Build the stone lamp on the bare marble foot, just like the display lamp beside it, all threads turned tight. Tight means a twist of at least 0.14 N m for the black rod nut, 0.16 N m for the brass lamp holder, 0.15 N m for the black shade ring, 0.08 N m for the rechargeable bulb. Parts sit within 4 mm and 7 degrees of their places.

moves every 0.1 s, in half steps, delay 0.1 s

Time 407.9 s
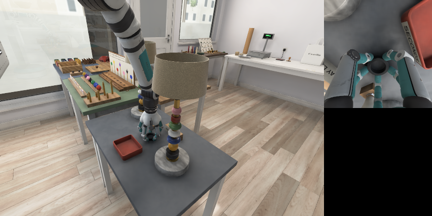C529 R488629411500600500433500574048t500468646i530490646m519526646r481526646l469490646e462481362

R498468496
R499440499501498499500
R499420501500496500500
R497398509500492500500
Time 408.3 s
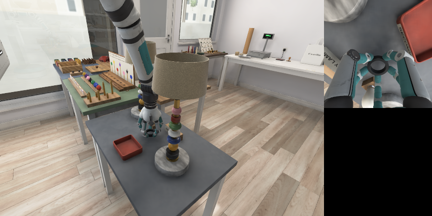C529 R488618411500600500432500574048t500468646i530490646m519526646r481526646l469490646e462470361

R495386512500486500500
R493380513500482500500
R495380514499484501500
R495380514499484501500
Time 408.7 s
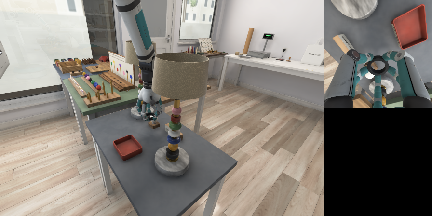C529 R487596414500600500425500566048t500468646i530490646m519526646r481526646l469490646e459454359

R495382514500484500500
R493382516500484500500
R495380514499484501500
R495380514499484501500
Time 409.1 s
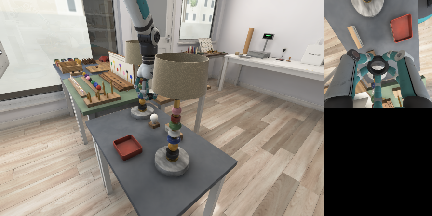C529 R486570418500600500418500557048t500468646i530490646m519526646r481526646l469490646e455437354

R495382514500482500500
R496382513500482500500
R499382507500480500500
R505382494500476500500
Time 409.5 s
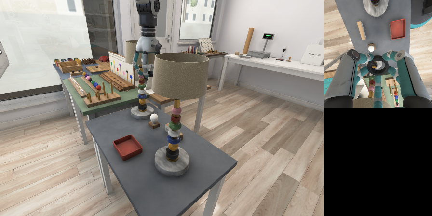C529 R485545421500600500411500545048t500468646i530490646m519526646r481526646l469490646e450424346

R513388477499470501500
R525402455499462501500
R536418435500454500500
R548438416500450500500
